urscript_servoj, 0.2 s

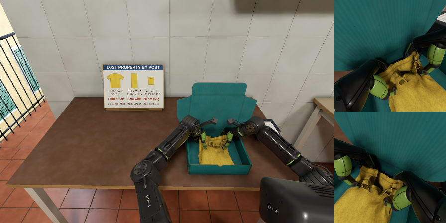R joints 70 21 -55 70 61 -74 44, 623 -55 846, -20 37 -91, 98 9 -18, 31, tips 15 24 124, 21 70 125, 4 70 125, -12 70 122, -28 72 110. L joints 76 20 -65 68 68 -69 45, 624 38 848, -21 -35 -91, -98 12 18, 32, tips 15 -23 124, 21 -70 125, 4 -71 125, -12 -71 122, -28 -73 110. Torso joints 294. Base. Camera -57 230 1572, 80 1 -60, 0 -100 -1
servoj([1.2212, 0.3603, -0.9638, 1.2303, 1.0708, -1.2925, 0.7679]) # right
rq_move(174) # right
set_thumb([0.015, 0.024, 0.124]) # right
set_index([0.021, 0.070, 0.125]) # right
set_middle([0.004, 0.070, 0.125]) # right
set_ring([-0.012, 0.070, 0.122]) # right
set_little([-0.028, 0.072, 0.110]) # right
servoj([1.3223, 0.3573, -1.1405, 1.1898, 1.1946, -1.2103, 0.7871]) # left
rq_move(170) # left
set_thumb([0.015, -0.023, 0.124]) # left
set_index([0.021, -0.070, 0.125]) # left
set_middle([0.004, -0.071, 0.125]) # left
set_ring([-0.012, -0.071, 0.122]) # left
set_little([-0.028, -0.073, 0.110]) # left
set_torso([0.294])
set_base([0.000, 0.000, 0.0000])

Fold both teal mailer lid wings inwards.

servoj([1.2005, 0.3817, -0.9658, 1.2830, 1.0239, -1.2417, 0.7832]) # right
rq_move(158) # right
set_thumb([0.015, 0.020, 0.124]) # right
set_index([0.021, 0.074, 0.125]) # right
set_middle([0.004, 0.074, 0.125]) # right
set_ring([-0.012, 0.074, 0.122]) # right
set_little([-0.028, 0.076, 0.110]) # right
servoj([1.3016, 0.3839, -1.1427, 1.2501, 1.1415, -1.1558, 0.8132]) # left
rq_move(157) # left
set_thumb([0.015, -0.020, 0.124]) # left
set_index([0.021, -0.074, 0.125]) # left
set_middle([0.004, -0.074, 0.125]) # left
set_ring([-0.012, -0.074, 0.122]) # left
set_little([-0.028, -0.077, 0.110]) # left
set_base([0.000, 0.000, 0.0001])
